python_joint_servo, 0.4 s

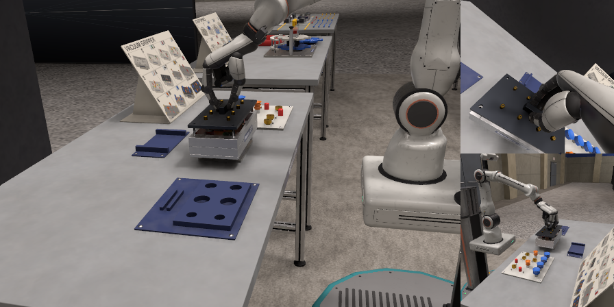R joints 0 -12 121 -10 38 -10, 566 16 133, 2 -1 -100, 100 0 2, 10, tips 22 51 176, 33 82 178, 9 82 178, -14 60 79, -31 59 72. Torso joints 374. Base. Camera 251 1203 468, 23 -90 -37, -97 -23 -4
arm.servo_j([0.007, -0.206, 2.114, -0.181, 0.656, -0.172])
arm.gripper.move(0.010)
arm.move_thumb(0.022, 0.051, 0.176)
arm.move_index(0.033, 0.082, 0.178)
arm.move_middle(0.009, 0.082, 0.178)
arm.move_ring(-0.014, 0.060, 0.079)
arm.move_little(-0.031, 0.059, 0.072)
torso.move(0.374)
base.move(0.000, 0.000, 0.000)

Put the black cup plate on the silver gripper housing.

arm.servo_j([0.007, -0.192, 2.146, -0.167, 0.605, -0.158])
arm.gripper.move(0.000)
arm.move_thumb(0.024, 0.081, 0.164)
arm.move_index(0.031, 0.067, 0.172)
arm.move_middle(0.008, 0.066, 0.171)
arm.move_little(-0.030, 0.059, 0.072)
